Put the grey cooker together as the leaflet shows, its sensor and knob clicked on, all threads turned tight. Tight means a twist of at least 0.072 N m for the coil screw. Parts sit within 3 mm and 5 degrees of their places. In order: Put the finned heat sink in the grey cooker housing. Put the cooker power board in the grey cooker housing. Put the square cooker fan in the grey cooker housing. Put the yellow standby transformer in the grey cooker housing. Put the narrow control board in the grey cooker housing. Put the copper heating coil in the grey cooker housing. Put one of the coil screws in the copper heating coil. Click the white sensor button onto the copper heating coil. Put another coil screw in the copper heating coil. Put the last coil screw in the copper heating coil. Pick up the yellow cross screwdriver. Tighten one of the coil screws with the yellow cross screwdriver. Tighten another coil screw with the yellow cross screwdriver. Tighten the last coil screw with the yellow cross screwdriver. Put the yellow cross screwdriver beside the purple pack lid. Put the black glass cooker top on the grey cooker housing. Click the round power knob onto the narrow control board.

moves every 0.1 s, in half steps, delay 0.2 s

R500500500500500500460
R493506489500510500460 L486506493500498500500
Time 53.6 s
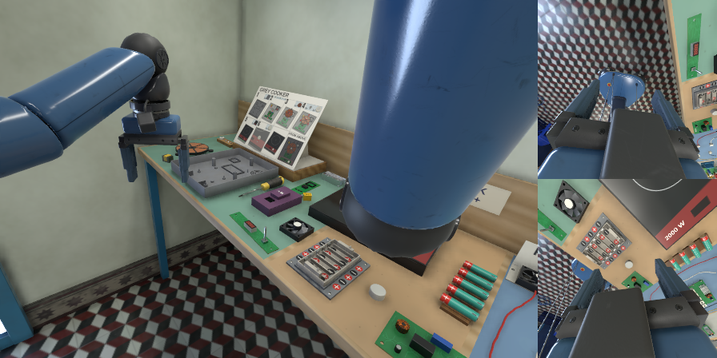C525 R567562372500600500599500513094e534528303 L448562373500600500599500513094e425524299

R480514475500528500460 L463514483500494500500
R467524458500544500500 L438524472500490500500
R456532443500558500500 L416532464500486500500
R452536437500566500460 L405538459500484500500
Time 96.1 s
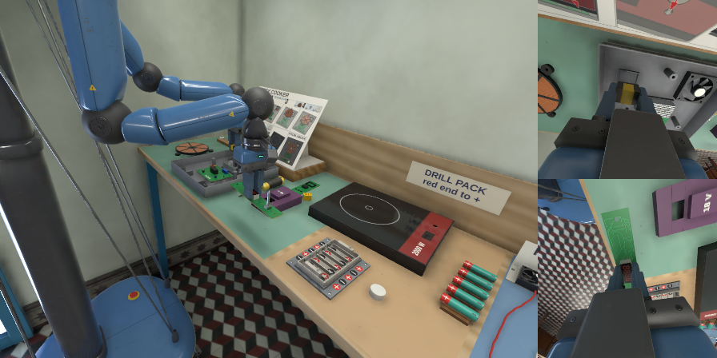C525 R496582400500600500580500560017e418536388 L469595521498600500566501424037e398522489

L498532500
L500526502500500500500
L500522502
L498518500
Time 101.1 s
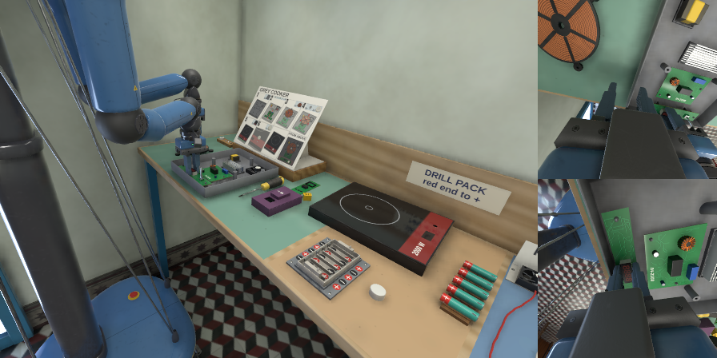C525 R437599469500600501574500567025e424537390 L421583507500600500575500434038e352537469

R507424509500474498500 L418502446500482500500
R519442519500462500500 L427502451500484500500
R528466528498452500500 L439500458500488500500
R534486536498446500500 L450500466498490502500
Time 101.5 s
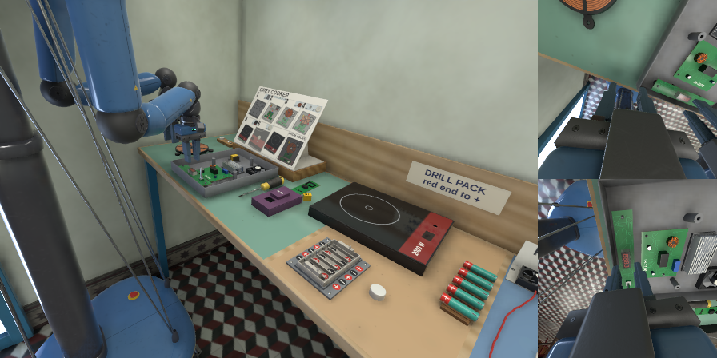C525 R438585470501600501562499578033e424536393 L405583497500600500583500444038e332533459

R537496541500444500500 L462500475498492502500
R536500537500448500500 L479500487
R530500530500454500500 L494500496500498500500
R524500526500464500500
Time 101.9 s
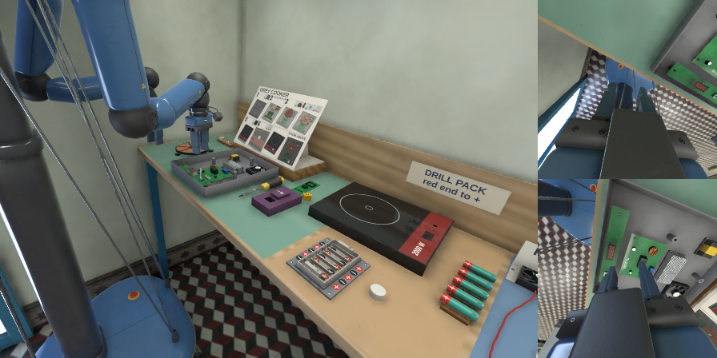C525 R446583479500600500522500598039e427535402 L394583490500600500586500449038e323530455

R519500519500474500500
R509498511500486500500
hold
L500500500
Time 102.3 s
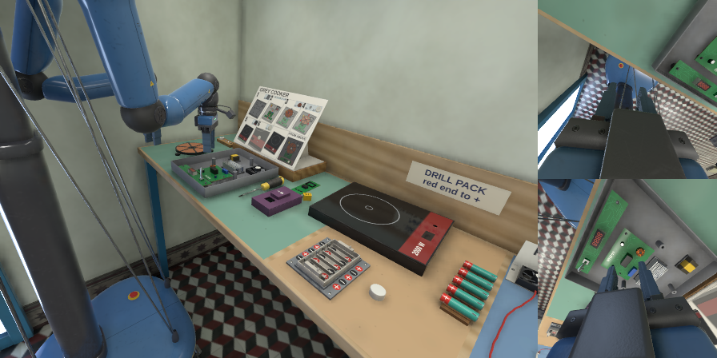C525 R450583483500600499502501600039e429534407 L394583490500600500587500450038e323530455

hold
hold
B504503500
B512509500
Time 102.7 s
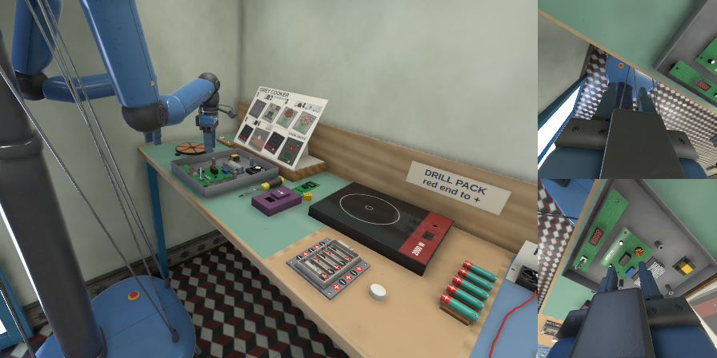C525 R450582483500600500501500600039e429534407 L394583490500600500587500450038e323530455

B520516501
B527522501
B532526501
B535528501
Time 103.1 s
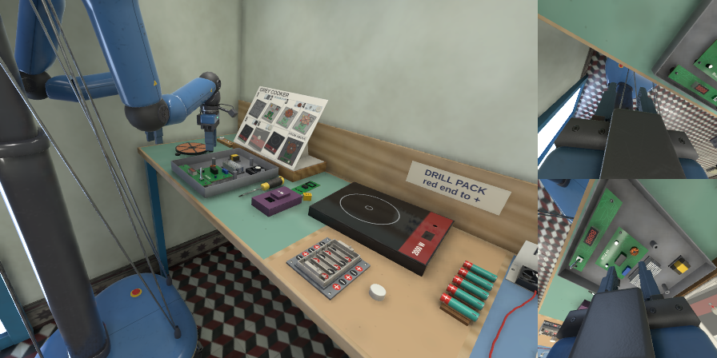C525 R452582489500600500501500600039e431534417 L395582496500600501587500450038e324530465

B536529501
B535528501
B531526501
B526522501
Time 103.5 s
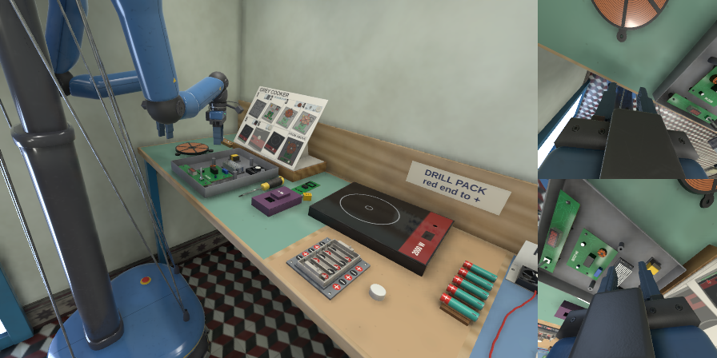C525 R455583511500600499501501600039e434534437 L399583518500600500587500450038e328530485

B521517501
B514511501
hold
hold
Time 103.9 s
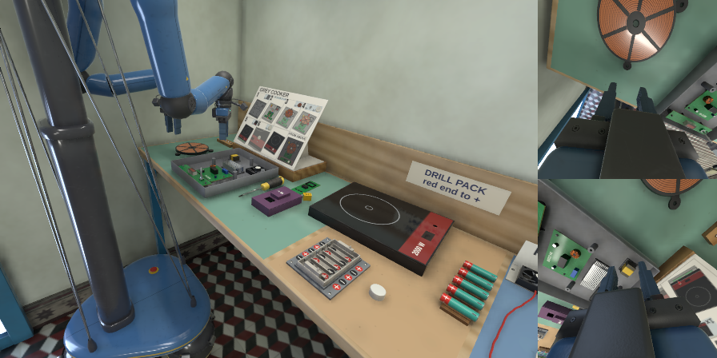C525 R457583526500600499501501600039e436534450 L401583533500600500587500451038e330530497

hold
hold
hold
R502502506500498500500
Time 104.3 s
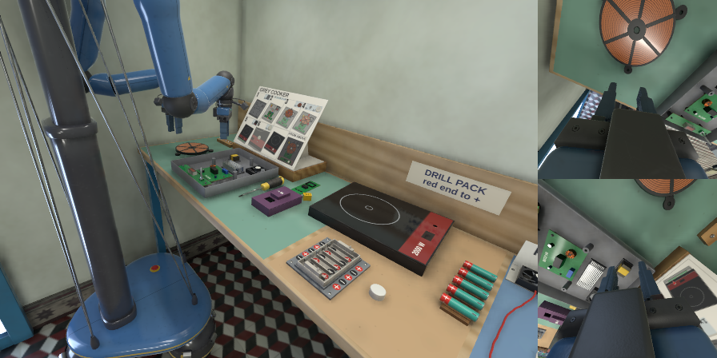C525 R457582525500600500501500600039e436534449 L401582531500600500587500451038e330530496

hold
hold
hold
hold
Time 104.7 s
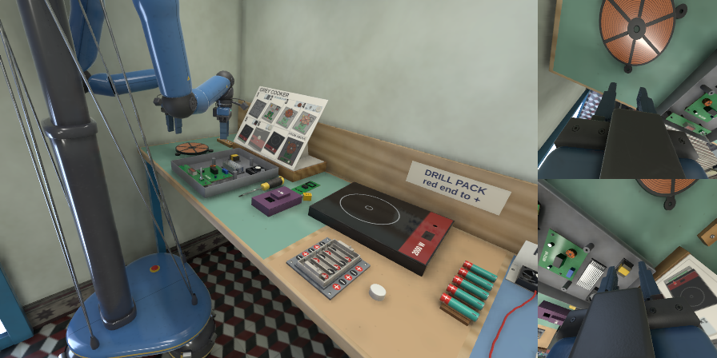C525 R457583526500600500500500600039e436534449 L401583532500600500587500451038e330530497

R485498517 L500526496
R469500542 L500554498
R453500565 L500562502500502500500
R443500576 L500552502
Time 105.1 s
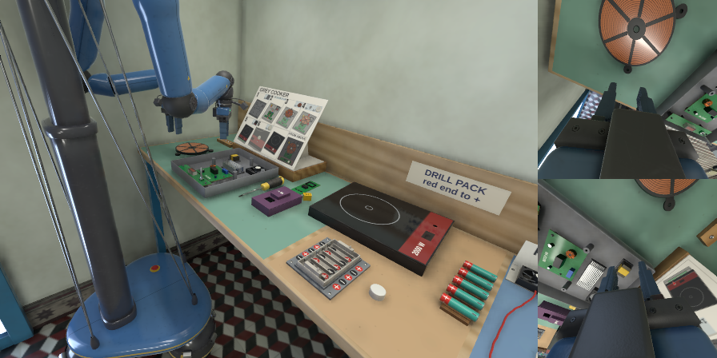C525 R454582530500600500500500600039e436534453 L401588531500600500587500451038e329530497

R443510574 L500530500
R449522565
R461536547
R474548534
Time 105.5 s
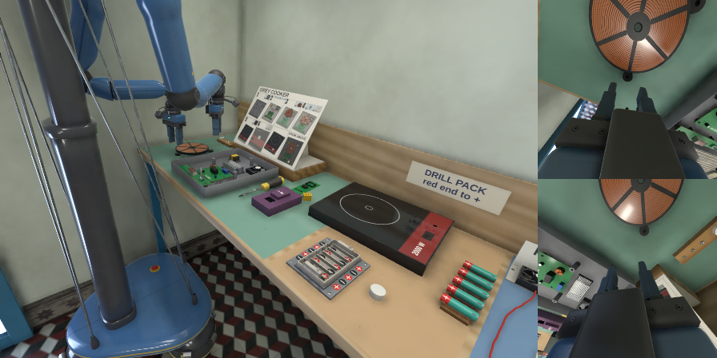C525 R443584544500600499500501600039e434529466 L401596532500600500587500450038e329530497

R482548525
R487538517
R493520510
R498506502
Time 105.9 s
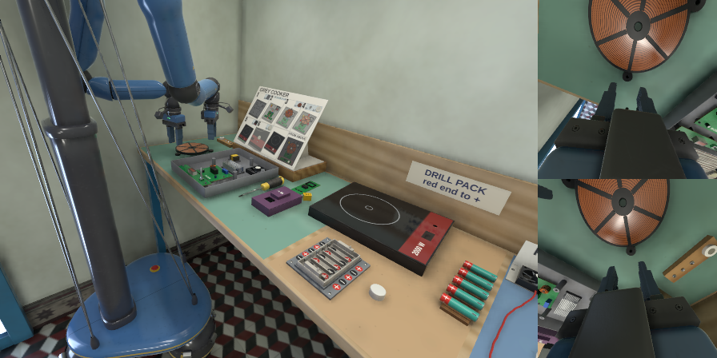C525 R438594551500600499500501600039e433526473 L401596531500600500587500450038e329530497

R500500500 L500500500
hold
hold
hold
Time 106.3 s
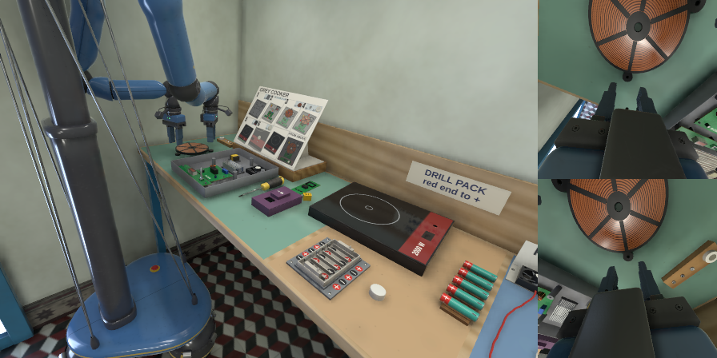C525 R437596552500600500500500600039e433526473 L401596532500600500587500450038e329530497

L500500502
hold
hold
L500498500
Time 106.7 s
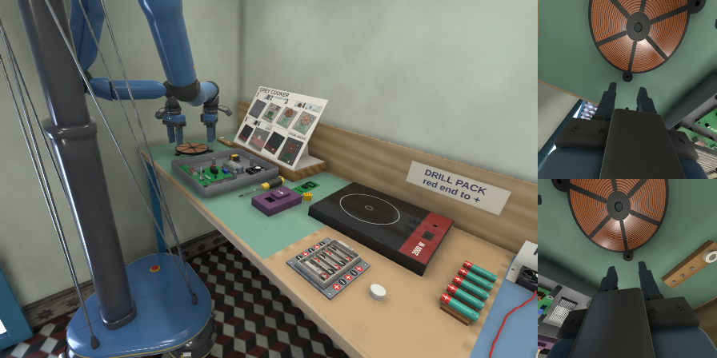C525 R437596552500600500500500600039e433526473 L401596532500600500587500450038e330530497

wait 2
R500510502502502500500 L500512500
R500522502 L500522502
R500524502 L500522502
R500522504 L502522502
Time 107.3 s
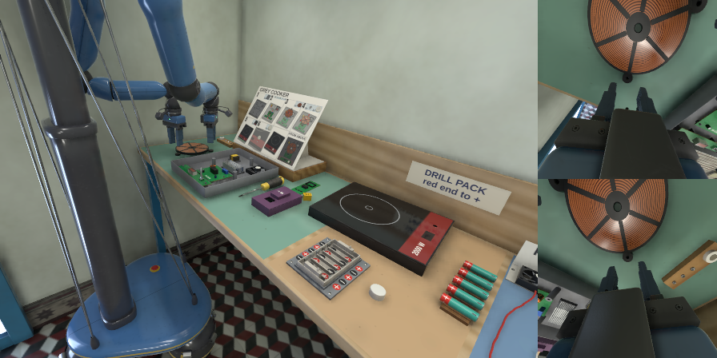C525 R437599552500600501501499600039e433526473 L401599532500600500587500450038e330530497

R500532502 L500534500
R500542500 L500544500
R500540500 L500540500
R500530500 L500528500
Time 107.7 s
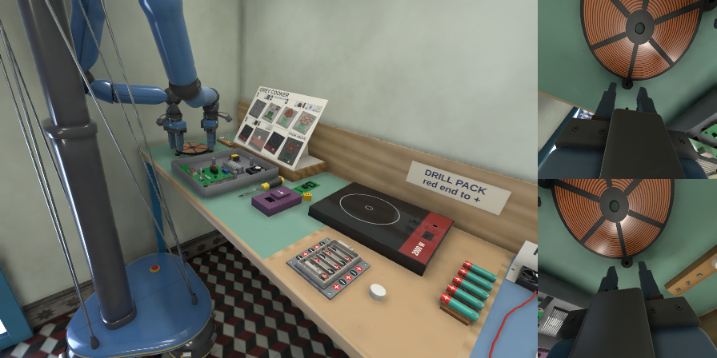C525 R437607553500600500501500600039e433525476 L401607532500600500587500450038e331531497

R500516500 L500514500
hold
hold
R498498498500500500461 L498500498500500500461
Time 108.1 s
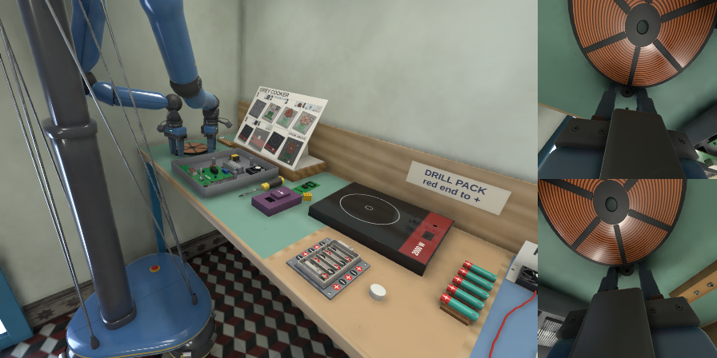C525 R437610553500600501501499600039e433524477 L401610532500600500587500450038e332531498

hold
R500500500 L500500500
hold
hold
hold
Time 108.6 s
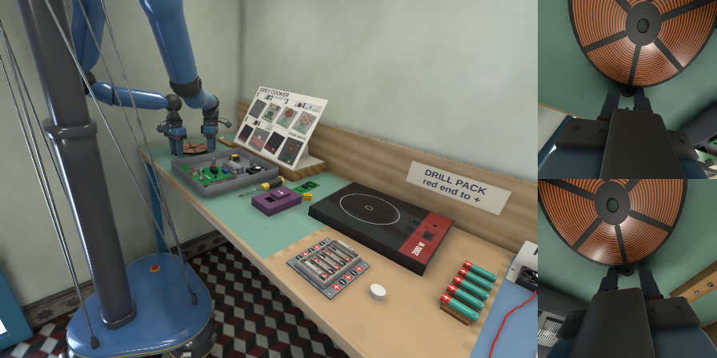C525 R437610553500600501501499600034e433524477 L401610532500600500587500450023e332531498

hold
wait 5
R500496500 L500494500
R500474500 L500474500
R500448500 L502448500
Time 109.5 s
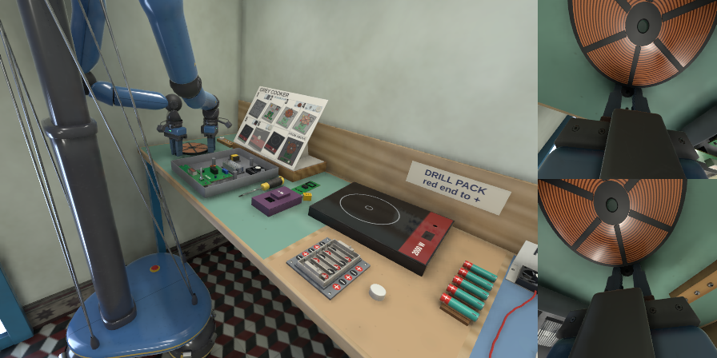C525 R437609553500600500501500600022e433524477 L401609532500600500587500450022e332531498

R500428500 L500430500
R498420498500502500500 L500420498
R503422492500504500500 L502420496500504500500
R507430484500506500500 L505426492500506500500
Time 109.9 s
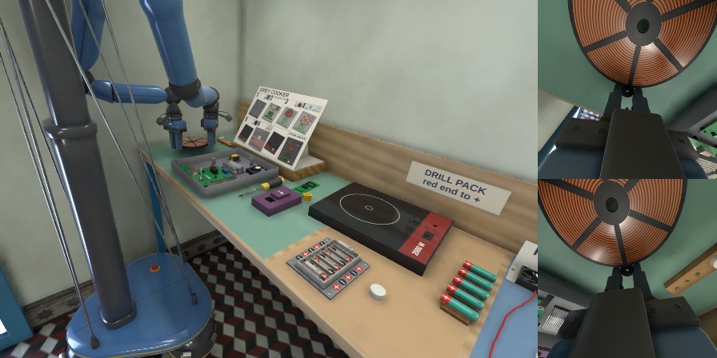C525 R437595553500600500501500600022e433526473 L401595532500600500587500450022e330530497

R518448471500514500500 L511444487500514500500
R529466456500520500500 L517462481500520500500
R536482440502526500500 L524480476500526500500
R541494431502530500500 L528494472500530498500
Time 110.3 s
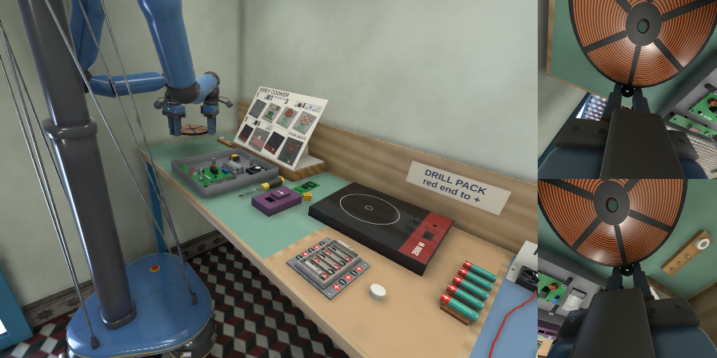C525 R441583547500600500511500599022e434529467 L403583530499600500581501442022e330531500

R541500425502532500500 L530498470500532498500
R541500425500532500500 L532498470498534498500
R539500427500532500500 L532498472498532498500
R537502428500532500500 L534498474500532500500
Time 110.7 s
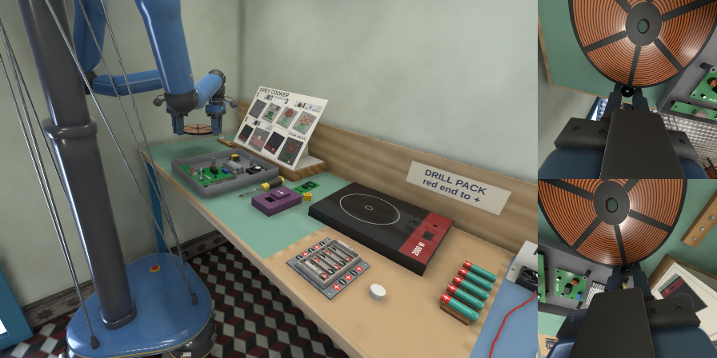C525 R450582531500600500534500594022e435534453 L410582523499600501565501424022e333532505

R535502430500532500500 L536498476500532500500
R535500430500532498500 L538498479498532498500
R533500430500532498500 L538498477498532498500
R531502430500532500500 L540498477500532498500
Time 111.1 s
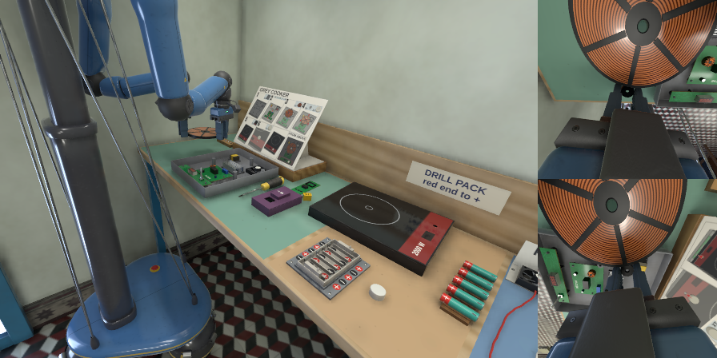C525 R457583517500600500554500584022e434536440 L416582519499600501547501412022e339534509

R531500432502532500500 L542498479500532498500
R529500434500532498500 L542498479498532498500
R529500436500532498500 L544498479498532500500
R528502438500532498500 L545498481500532500500
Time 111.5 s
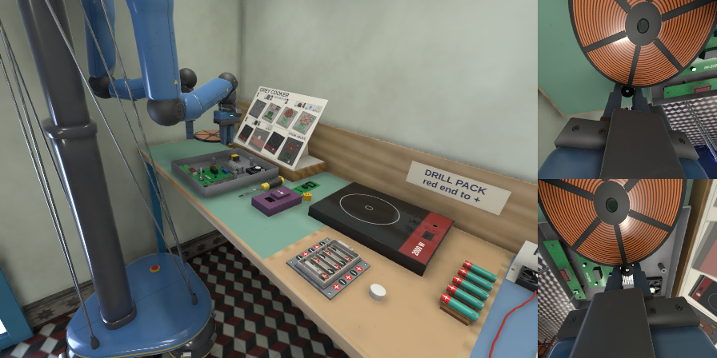C525 R464583502499600501573500568022e430536429 L425582514499600501523501403022e347536511

R526502438500532498500 L547498481500532498500
R526500440500532498500 L550498479498532498500
R524500442500532498500 L550498479498530500500
R522500445500530498500 L547498481498528500500
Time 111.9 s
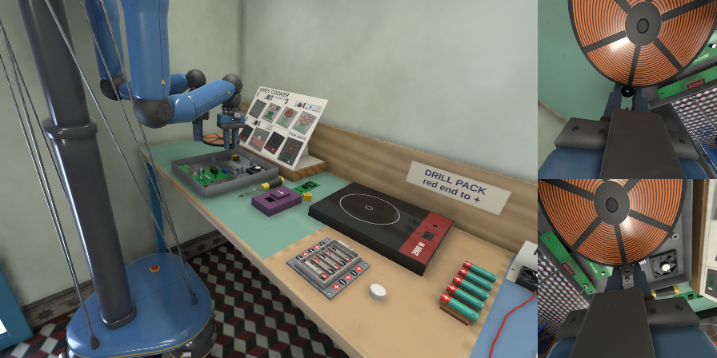C525 R470583488499600501588500547022e425536422 L435583509499600501497501400022e358536512

R519500453500528498500 L543498483498526498500
R517500461498524498500 L539498487500522498500
R514500469498518498500 L531498488500516498500
R510500477500514498500 L523498492500512500500
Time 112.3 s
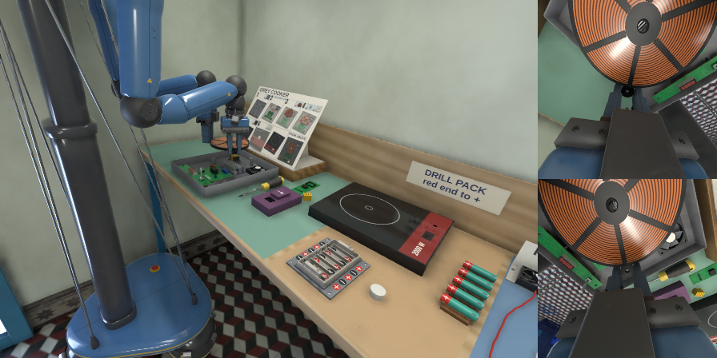C525 R475583476499600501597500525022e420535419 L446583505500600500473500404022e368536511

R505500488 L510498497500506500500
L502498500
hold
hold
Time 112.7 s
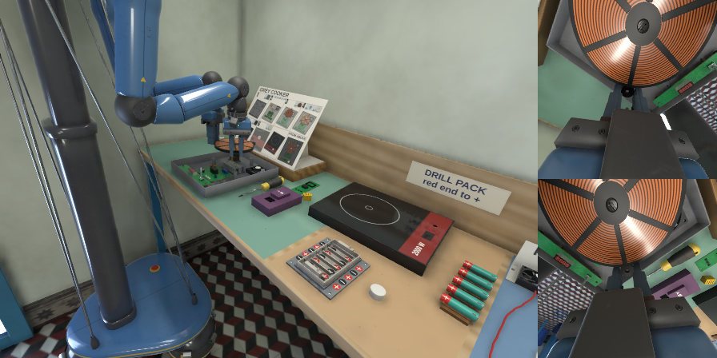C525 R477583473499600501598500519022e418535419 L450583504500600501468501405022e371536511

R500520498 L498518500
R500538496 L498538498
R498544496 L496544498
R498542496 L496540498
R498534496 L496534498
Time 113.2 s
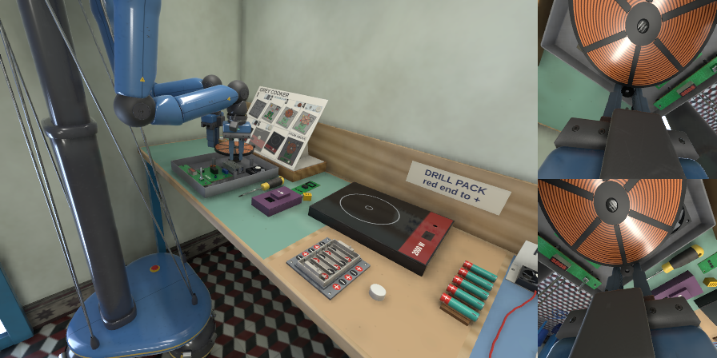C525 R476588472499600501598500519022e417535418 L449588503500600500468500405022e370536511

R500526498 L496524500
R500514498 L496512500
L498504500
hold
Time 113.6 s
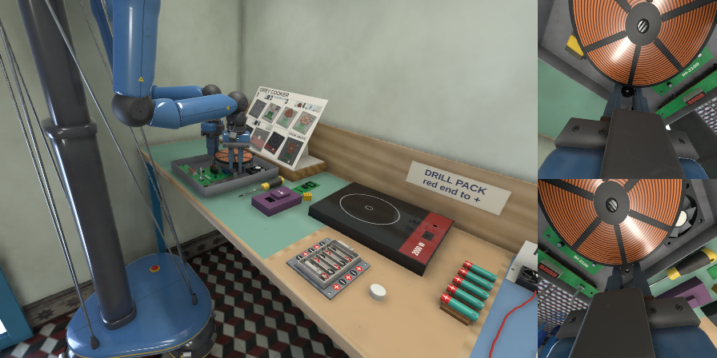C525 R476595472499600501598500519022e417535418 L449595503500600500468500405022e369536511

hold
R500502500498500498500 L496504502
R500508502498498498500 L496508502500498502500
R500510502 L496512502
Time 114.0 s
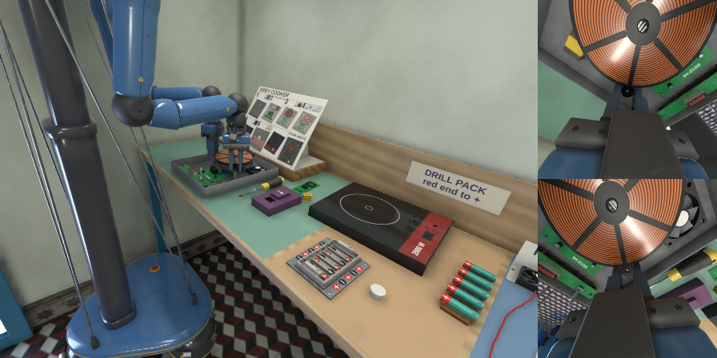C525 R476596472500600500598500519022e417535418 L449596503500600500468500405022e369536511

R500510500 L498510502
R500510500 L498510502
R500508500 L498510500
R500506500 L498506500
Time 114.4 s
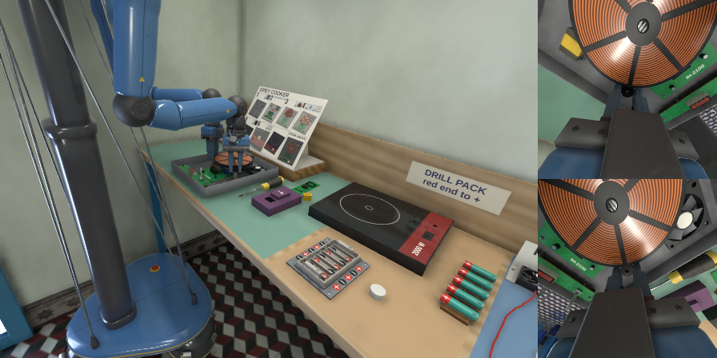C525 R476598472500600500598500519022e417535418 L449598503500600500469500405022e369536511

R500504500 L498504500
L498502500
R500500500
hold
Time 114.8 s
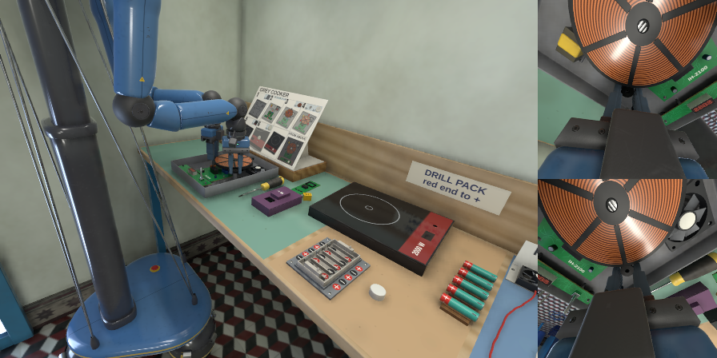C525 R476600472500600500598500520022e417535418 L449600503500600500469500405022e369536511

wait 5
R498500500500500500510 L498502502500502502510
R498500502500500500509 L498502502500502502509
L498500500
hold
R500498500
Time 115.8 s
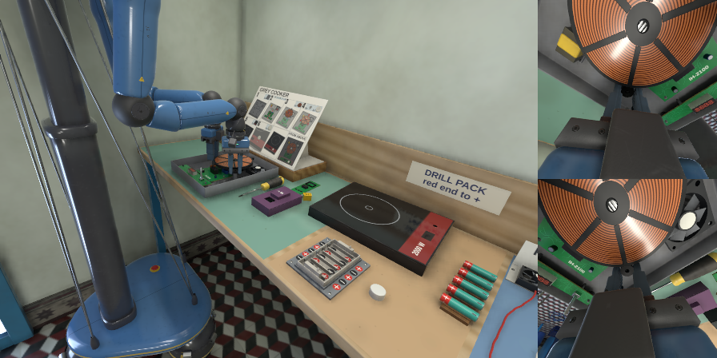C525 R476600472501600500598499519031e417535418 L448600503499600500468500405032e370536511

hold
hold
hold
R500488500 L500484500500496500500
R500468500 L500456500500492500500
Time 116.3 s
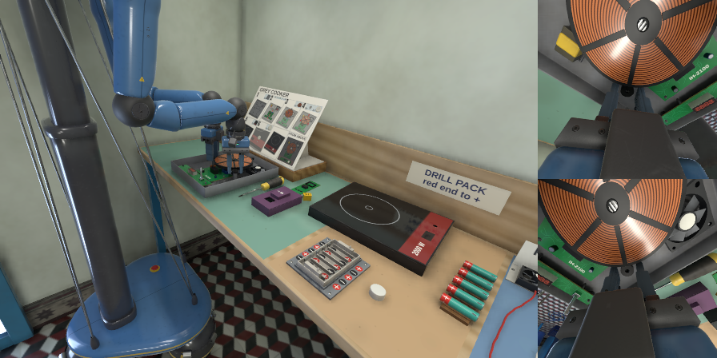C525 R476599472500600500598500520031e417535418 L448600503499600500468500405031e370536511

R498450500 L499434508500486500487
R498440500 L501424520500476500500
R500442500 L501438540500462500500
R500452500 L501468568500446500500
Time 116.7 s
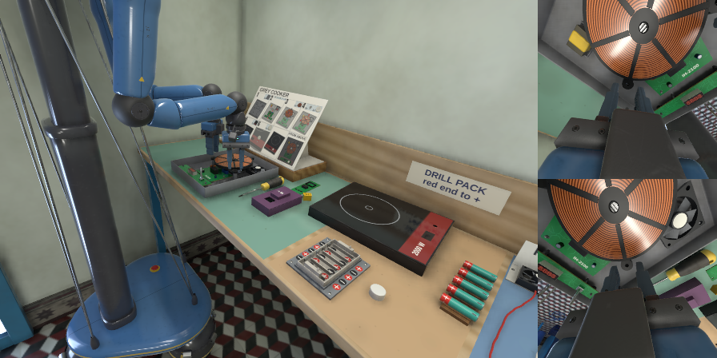C525 R476590472501600500598499520031e417534418 L449587505499600500479500402031e370536511

R500468500 L502490586500438500500
L501498594500434500500
L501500596502432500500
L501500594502432500500
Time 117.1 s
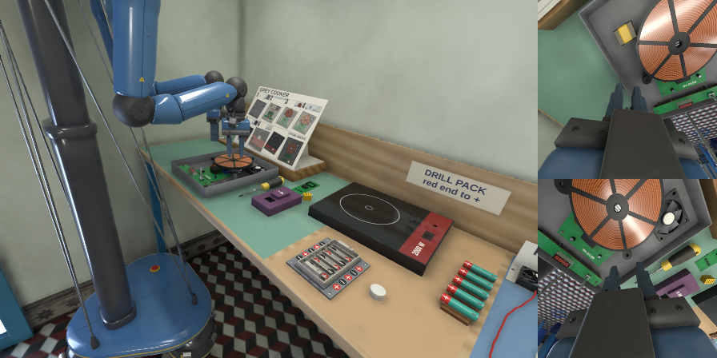C525 R476582472501600500598499520031e418535418 L449583520500600499517499402018e371536513

L501500594502432500500
L501500594502432500500
L501500594502434500500
L501500594502434500500
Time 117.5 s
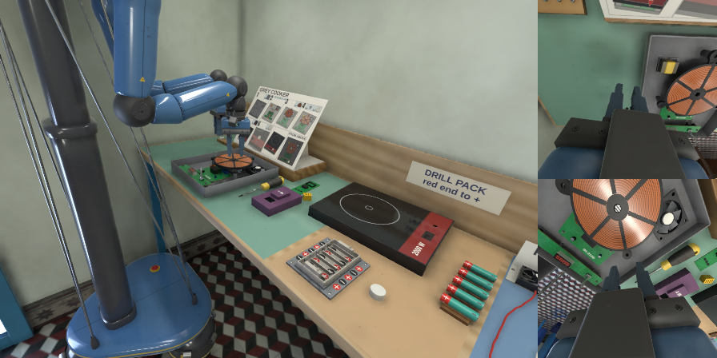C525 R476583472500600500598500520031e418535418 L449583541500600499565500424018e375535517

L501500596502432500500
L501498596502432500500
L502500592502434500500
L502506588502434500500
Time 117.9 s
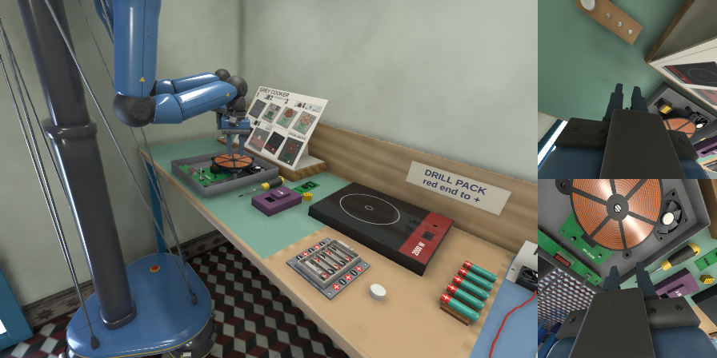C525 R476583472500600500598500520031e418535418 L449583562499600500594500466018e382533524

L501518578502438500500
L500530562500446500500
L501536544502454500500
L500536532502464500500
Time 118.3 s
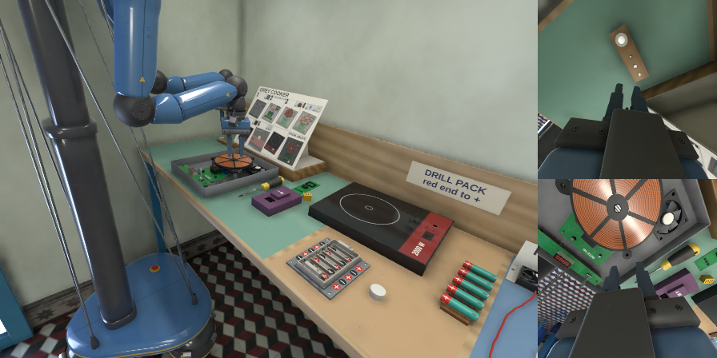C525 R476583472500600500598500520031e418535418 L450587582499600499598501518018e387530533

L501526520502476498500
L499510508
L500500500500498500500
hold
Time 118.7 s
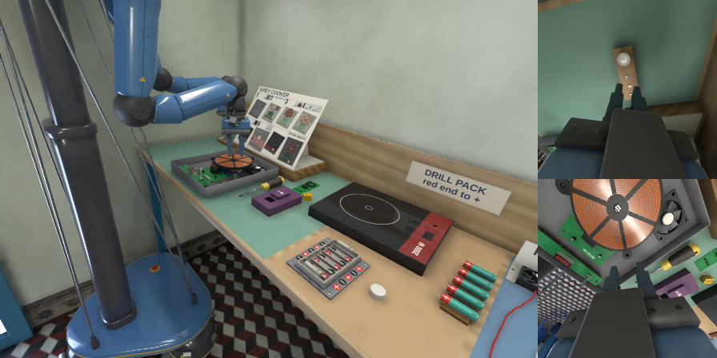C525 R476583472500600500598500520031e418535418 L450593587500600500593501537018e389528536

hold
R500498476 L498512502
R499498450 L496526506
R498500442 L496528506502500498500
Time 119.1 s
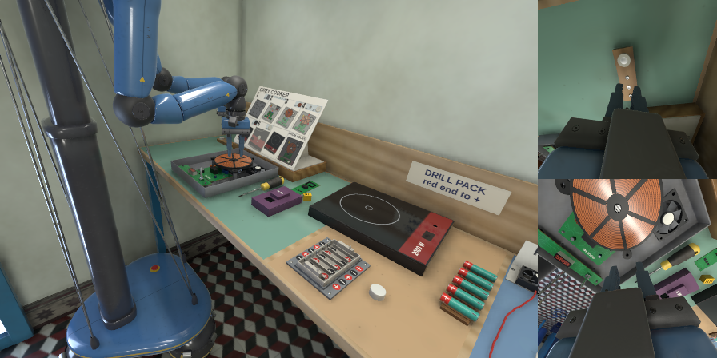C525 R476582472500600500598500520031e416534418 L450593587499600500593501537018e389528536

R497500450 L496524504
R498498472 L498530502
R501500492498500500500 L500538502
R502500500 L500534500
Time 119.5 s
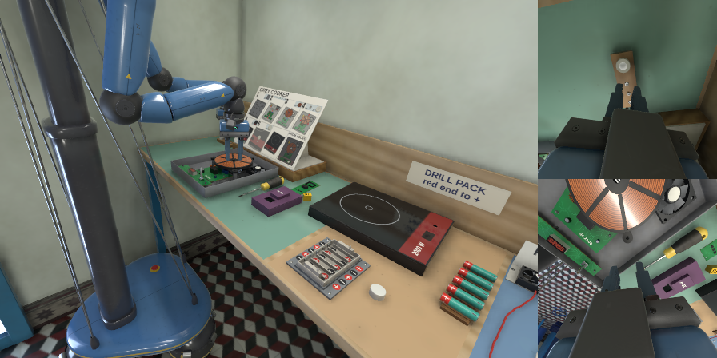C525 R475582460500600500598500520031e409533416 L449600588500600501593500537018e389528537

L500526500500500500482
L500514500
hold
hold
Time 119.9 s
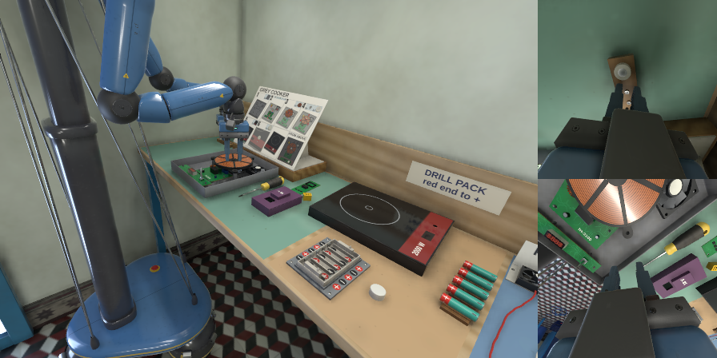C525 R476582460500600500598500520031e409533416 L449606588500600500593500537018e390527537

hold
hold
hold
hold
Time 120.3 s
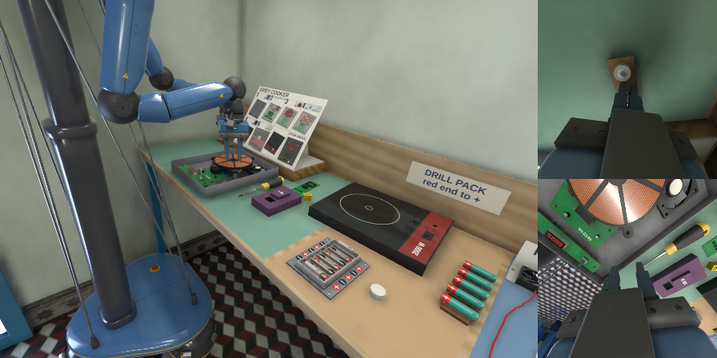C525 R476582460500600500598500520031e409533416 L449606588500600501593500537007e390527537

hold
hold
L500496500
L500472500
L500442500
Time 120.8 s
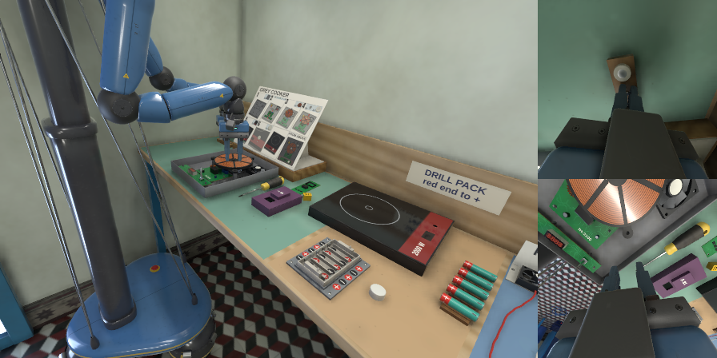C525 R476582460500600500598500520031e409533416 L449606588500600501593500537007e390527537

L496418496
L489408489
L470424474
L453450457
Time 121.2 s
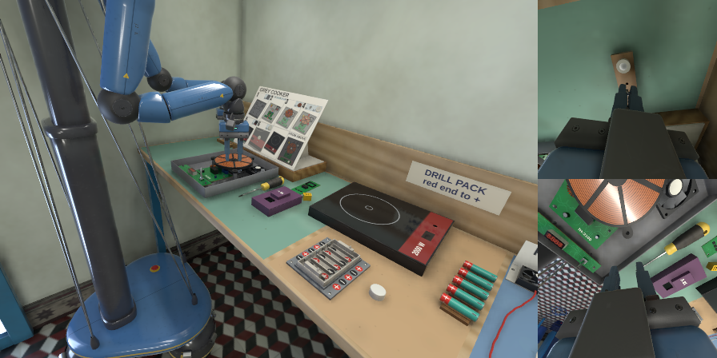C525 R476582460500600500598500520031e410533416 L448589587500600501593499537007e387529535

L442476440498504502500
L443492428498508502500
L471500422500516500500
R500500500 L508500420500526500500
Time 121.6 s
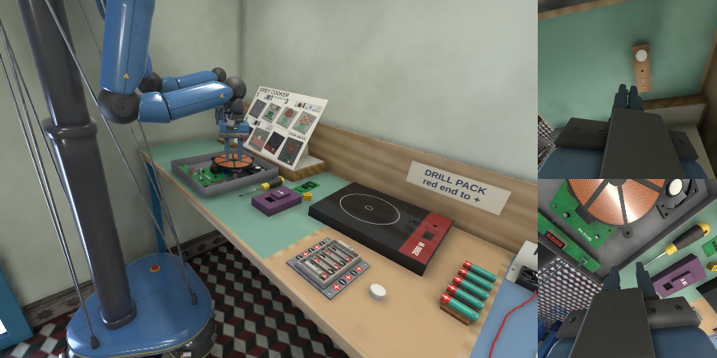C525 R476582460500600500598500520031e410533416 L438582577500600500594500535007e375534524

L544500419500536502500
L570502419498544500500
L582502417498546500500
L584500418498546500500
